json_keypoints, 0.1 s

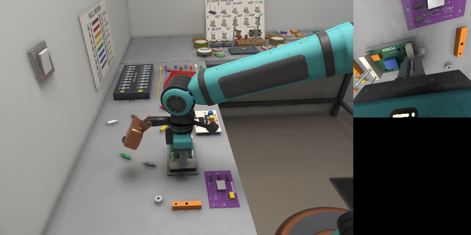R 616 61 845, 0 0 -100, -37 93 0, 13. Base. Camera 422 576 1372, 31 -77 -56, -94 -35 -4
{"arm": {"points": [616.3, 61.8, 965.4, 622.1, 46.1, 845.5, 609.8, 76.8, 845.4]}, "base": [0.0, 0.0, 0.000]}

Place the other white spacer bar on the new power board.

{"arm": {"points": [615.8, 61.6, 965.3, 623.8, 40.4, 845.3, 607.1, 82.2, 845.3]}, "base": [-0.1, -0.1, 0.000]}
